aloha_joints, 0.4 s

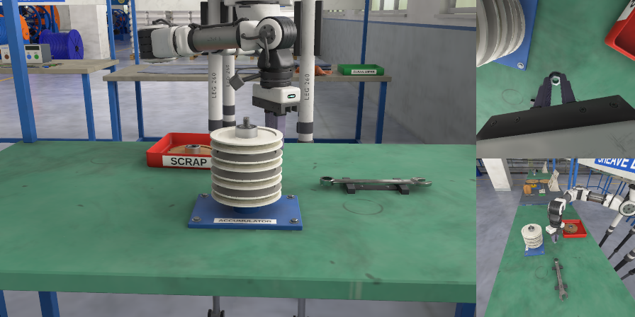R joints 43 90 -85 106 91 -94 -64, 720 87 98, 0 1 -100, -80 -60 -1, 18. Torso joints 658. Base. Camera 1656 139 358, -94 -13 -30, -14 99 -1
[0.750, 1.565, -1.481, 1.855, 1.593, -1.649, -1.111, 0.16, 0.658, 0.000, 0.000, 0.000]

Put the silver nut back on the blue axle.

[0.640, 1.655, -1.364, 1.583, 1.663, -1.770, -1.873, 0.00, 0.659, 0.000, 0.000, 0.000]
